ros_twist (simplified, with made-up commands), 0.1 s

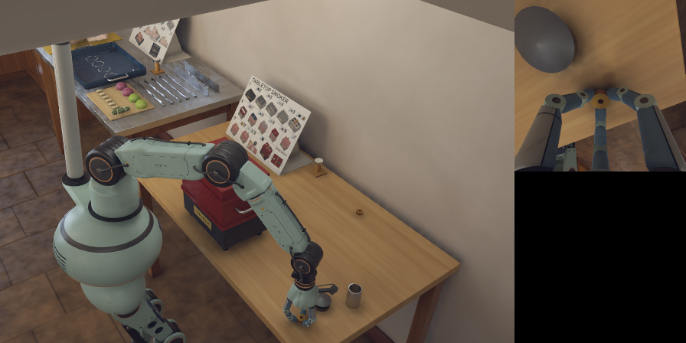R 308 -531 16, 0 0 -100, -87 -50 0, 22, tips 0 -18 147, 17 10 146, -16 10 146. Base. Camera -435 -1283 1301, 49 65 -58, 81 -59 2

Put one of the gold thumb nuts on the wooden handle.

twist: {linear: {x: 0.000, y: 0.000, z: 0.064}, angular: {x: 0.00, y: 0.00, z: 0.00}}
gripper: {position: 0.007}
thumb: {thumb_x: 0.000, thumb_y: 0.000, thumb_z: 0.000}
index: {index_x: 0.000, index_y: 0.000, index_z: 0.000}
middle: {middle_x: 0.000, middle_y: 0.000, middle_z: 0.000}
cmd_vel: {linear: {x: 0.000, y: 0.000}, angular: {z: 0.00}}
